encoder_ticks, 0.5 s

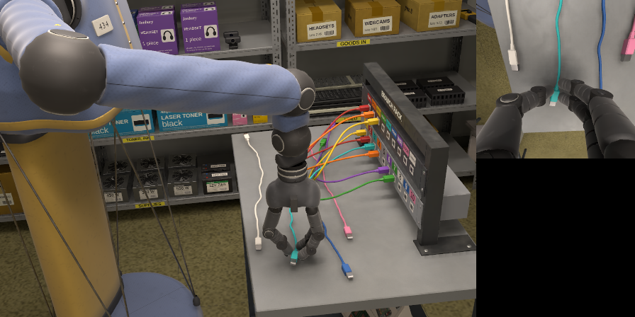R joints 100 54 -117 108 -71 -2 130, 704 -388 34, 1 -3 -100, 98 21 0, 6, tips 0 -15 175, 15 13 177, -15 15 178. Torso joints 775. Base. Camera 882 -1336 802, -25 83 -49, 96 25 -7
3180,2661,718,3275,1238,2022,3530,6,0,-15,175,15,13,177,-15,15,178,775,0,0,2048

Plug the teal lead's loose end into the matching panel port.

3262,2635,737,3314,1193,2083,3437,0,0,-5,172,15,8,175,-15,5,175,777,0,0,2048
